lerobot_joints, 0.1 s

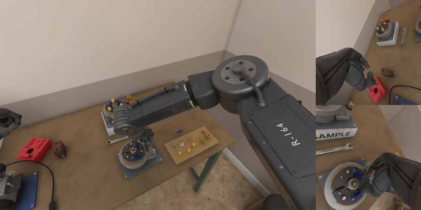R joints 100 -1 -119 92 82 -75 133, 457 61 101, -21 15 -97, 76 -59 -26, 5, tips 15 26 90, 15 51 91, 5 37 54, -9 35 48, -18 34 44. L joints 116 102 -106 116 92 -63 -3, 419 432 246, 0 0 -100, -95 31 0, 4, tips 15 -27 91, 15 -51 91, 6 -36 63, -8 -34 55, -18 -33 50. Torso joints 734. Base. Camera 136 0 609, 73 -2 -68, -3 -100 0
{"right_j1.pos": 100.3, "right_j2.pos": -1.5, "right_j3.pos": -118.9, "right_j4.pos": 92.3, "right_j5.pos": 82.2, "right_j6.pos": -75.2, "right_j7.pos": 133.0, "right_grip.pos": 7, "right_thumb_x.pos": 14.6, "right_thumb_y.pos": 25.8, "right_thumb_z.pos": 89.9, "right_index_x.pos": 15.0, "right_index_y.pos": 50.8, "right_index_z.pos": 91.4, "right_middle_x.pos": 5.5, "right_middle_y.pos": 36.7, "right_middle_z.pos": 53.9, "right_ring_x.pos": -8.5, "right_ring_y.pos": 35.1, "right_ring_z.pos": 48.3, "right_little_x.pos": -18.4, "right_little_y.pos": 34.1, "right_little_z.pos": 43.6, "left_j1.pos": 115.9, "left_j2.pos": 101.6, "left_j3.pos": -106.3, "left_j4.pos": 115.6, "left_j5.pos": 91.5, "left_j6.pos": -63.2, "left_j7.pos": -3.4, "left_grip.pos": 4, "left_thumb_x.pos": 14.7, "left_thumb_y.pos": -27.4, "left_thumb_z.pos": 90.8, "left_index_x.pos": 15.0, "left_index_y.pos": -51.0, "left_index_z.pos": 91.4, "left_middle_x.pos": 5.6, "left_middle_y.pos": -36.2, "left_middle_z.pos": 62.5, "left_ring_x.pos": -8.3, "left_ring_y.pos": -33.9, "left_ring_z.pos": 55.3, "left_little_x.pos": -17.6, "left_little_y.pos": -32.8, "left_little_z.pos": 49.7, "t1.pos": 733.8, "forward.pos": 0.0, "left.pos": 0.0, "turn_left.pos": 0.0}

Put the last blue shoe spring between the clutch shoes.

{"right_j1.pos": 102.6, "right_j2.pos": -1.1, "right_j3.pos": -118.0, "right_j4.pos": 93.0, "right_j5.pos": 84.5, "right_j6.pos": -76.0, "right_j7.pos": 132.1, "right_grip.pos": 6, "right_thumb_x.pos": 14.6, "right_thumb_y.pos": 27.1, "right_thumb_z.pos": 90.3, "right_index_x.pos": 14.9, "right_index_y.pos": 50.9, "right_index_z.pos": 91.4, "right_middle_x.pos": 5.5, "right_middle_y.pos": 36.4, "right_middle_z.pos": 58.6, "right_ring_x.pos": -8.6, "right_ring_y.pos": 34.3, "right_ring_z.pos": 52.1, "right_little_x.pos": -18.3, "right_little_y.pos": 33.8, "right_little_z.pos": 46.6, "left_j1.pos": 115.9, "left_j2.pos": 101.5, "left_j3.pos": -106.3, "left_j4.pos": 115.6, "left_j5.pos": 91.5, "left_j6.pos": -63.2, "left_j7.pos": -3.4, "left_grip.pos": 5, "left_thumb_x.pos": 14.6, "left_thumb_y.pos": -27.5, "left_thumb_z.pos": 90.7, "left_index_x.pos": 15.4, "left_index_y.pos": -50.9, "left_index_z.pos": 91.4, "left_middle_x.pos": 5.5, "left_middle_y.pos": -36.4, "left_middle_z.pos": 62.0, "left_ring_x.pos": -8.4, "left_ring_y.pos": -33.9, "left_ring_z.pos": 54.9, "left_little_x.pos": -17.3, "left_little_y.pos": -32.9, "left_little_z.pos": 49.5, "t1.pos": 733.9, "forward.pos": 0.1, "left.pos": 0.0, "turn_left.pos": 0.0}
